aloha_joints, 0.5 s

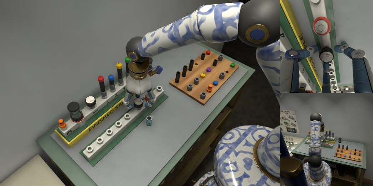R joints -21 34 0 94 0 51 -124, 523 180 81, 1 1 -100, -82 57 0, 48, tips 0 -32 146, 28 16 146, -28 16 147. Torso joints 526. Base. Camera 123 524 770, 48 -42 -77, -66 -75 -1
[-0.367, 0.592, 0.003, 1.648, 0.002, 0.894, -2.168, 0.34, 0.000, -0.032, 0.146, 0.028, 0.016, 0.146, -0.028, 0.016, 0.147, 0.526, 0.000, 0.000, 0.000]

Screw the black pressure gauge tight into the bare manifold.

[-0.368, 0.592, 0.001, 1.648, 0.005, 0.894, -2.163, 0.26, 0.000, -0.027, 0.146, 0.022, 0.013, 0.146, -0.022, 0.012, 0.147, 0.526, 0.000, 0.000, 0.000]
